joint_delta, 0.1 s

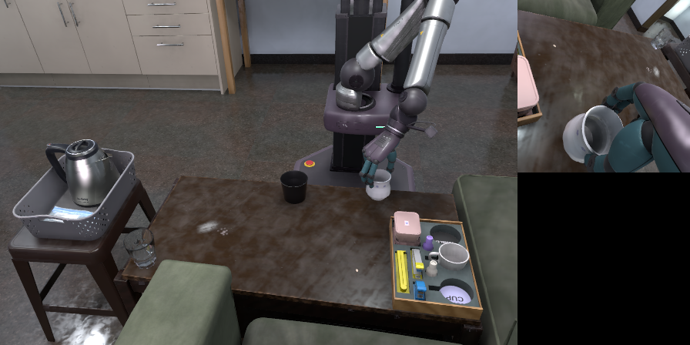R joints -87 41 -69 127 6 26 71, 414 81 130, -1 0 -100, 66 -75 -1, 54, tips 15 13 124, 24 83 125, 7 82 125, -10 41 57, -21 40 52. Torso joints 325. Base. Camera 1445 7 908, -78 -22 -59, -21 97 -9

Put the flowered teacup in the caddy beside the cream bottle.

R536446511429453509411485t501520497i499489499m500489498r500500500l500500500 B500500500
